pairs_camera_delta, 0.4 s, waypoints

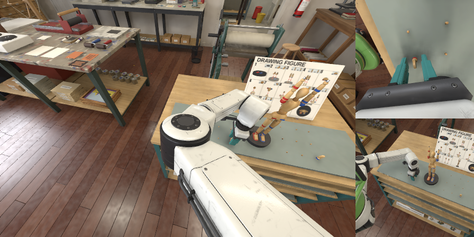R 276 104 612, 0 62 79, 25 -76 60, 33. Base. Camera 1421, 0 -62 -79

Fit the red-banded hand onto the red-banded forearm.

position x=+0 y=+5 z=+6 grip=-33 | base forward=+0 left=+0 turn_left=+0.0
